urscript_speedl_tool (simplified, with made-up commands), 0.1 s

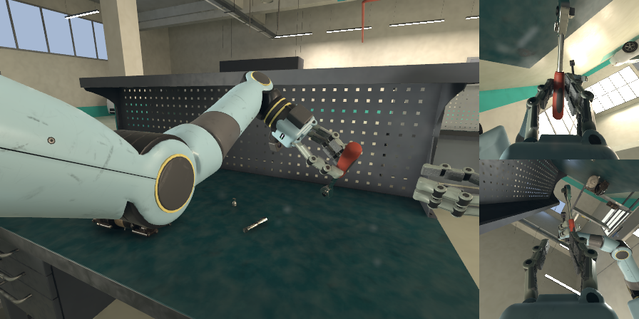R 318 145 393, -77 -8 64, -60 45 -66, 38. L 193 139 439, 71 60 -36, 69 -50 53, 19. Head 26 16. Camera 367, 0 27 96, 100 0 0

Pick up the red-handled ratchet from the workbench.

right: speedl(in_tool([0.000, 0.000, 0.000, 0.00, 0.00, 0.00]), a=5)
right: rq_move(162)
left: speedl(in_tool([-0.151, 0.147, 0.096, -0.29, -0.51, -0.45]), a=5)
left: rq_move(254)
set_head([0.00, 0.00])
